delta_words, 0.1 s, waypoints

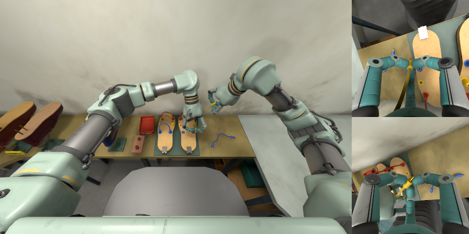R 181 385 412, -20 90 40, 59 44 -68, 13, tips 0 -16 132, 11 6 132, -13 8 132. L 98 478 326, 19 90 -40, -96 9 -25, 8, tips 0 11 131, 11 -6 131, -11 -6 131. Base. Head 0 49. Camera 581, 0 75 66, 100 0 0

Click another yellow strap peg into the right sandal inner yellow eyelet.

R left 11 down 9 near 1 tipnear 2 cw 6 tipleft 6 close 13t500505497i500497499m502497498 L left 16 up 9 away 23 tipaway 8 cw 12 tipright 2 close 8t500486489i480511482m520510483 B500500500 E504498
